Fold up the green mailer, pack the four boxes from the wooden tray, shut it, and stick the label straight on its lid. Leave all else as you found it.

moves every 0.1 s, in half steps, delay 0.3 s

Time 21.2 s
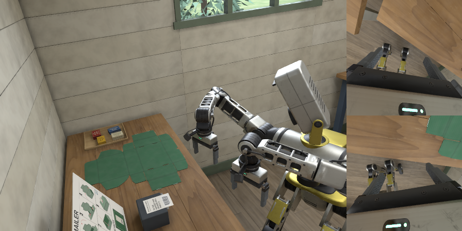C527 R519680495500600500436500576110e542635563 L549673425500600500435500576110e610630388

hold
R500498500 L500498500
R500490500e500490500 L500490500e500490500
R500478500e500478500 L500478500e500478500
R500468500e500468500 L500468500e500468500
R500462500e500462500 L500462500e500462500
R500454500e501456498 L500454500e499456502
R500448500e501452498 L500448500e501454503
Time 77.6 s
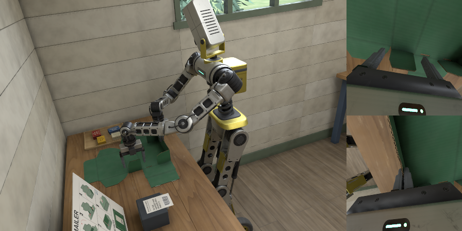C527 R462709585503599487405499467003e479668660 L427710533500600500594500533098e499652526

L527484509500500500497
L529480510
L537476512502500492497
L542474515505500487500
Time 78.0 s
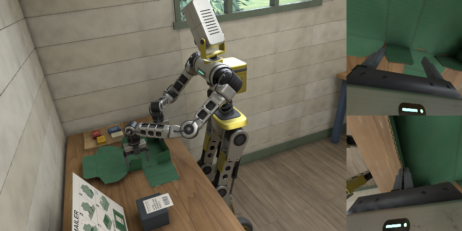C527 R462709585504599487406499467003e479668660 L433707534498600500594502533098e505658522

R499526502502504501500 L547476518507500481496
L555488521506500482500
L559502523504500486496
L560514521e530518480
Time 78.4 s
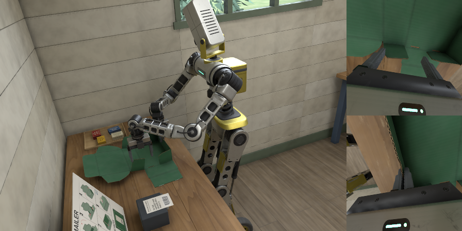C527 R462710585505599488406500466003e479668660 L440699536502600501594498533095e508659519

L558526520502500492496e532512473
L546538516501500498500e535512472
L531546511500500504484e534512474
L519552507498500503500e528512484
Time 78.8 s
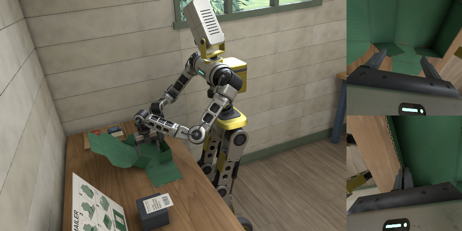C527 R463710585504599488406499466003e479668660 L451697540502600501594498533089e514662515

L510550503499500502500
hold
L503544499
hold
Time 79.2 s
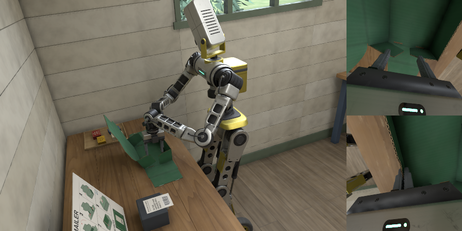C527 R463710585503599487406499466003e479668660 L455699542491600497594509534072e520664510

hold
L501528498
L499514497506500485504
L497492498e481484496
L497474498505498487508e475472488
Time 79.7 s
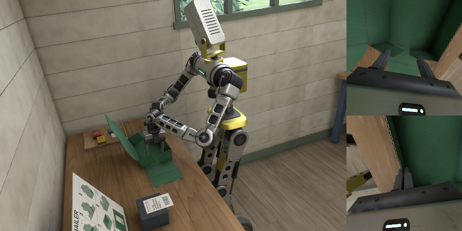C527 R463710585503599487406499466003e479668660 L455700542491600496594510534073e520664510

L483464493505496491500e470462485
L473468487504496493514e469458486
L471480483503496495500e473464491
L476490486e480474495
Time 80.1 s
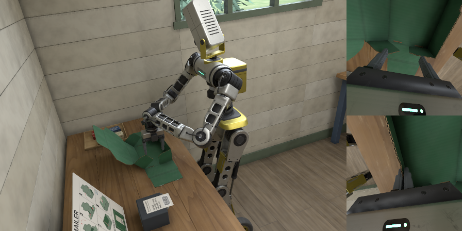C527 R462710585504599488406500466003e479669660 L454694541497600499593503535084e515659507

L486496492501500498500
L493500496
hold
hold
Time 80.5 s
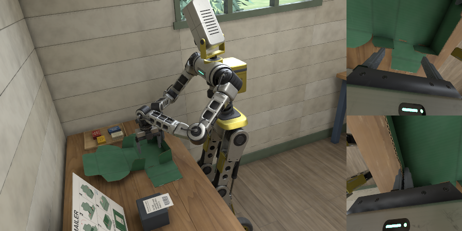C527 R462710585504599488406500466003e479668660 L449691538500600500593500537098e511653506

hold
hold
L498504499
L497506501
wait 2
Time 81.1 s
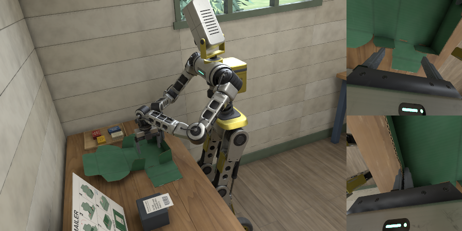C527 R462710585504599488406500466003e479668660 L449691538500600500593500537098e511653506

hold
R497526501 L478504490
R497530501 L456506481
L436510474
R498526503 L428518472
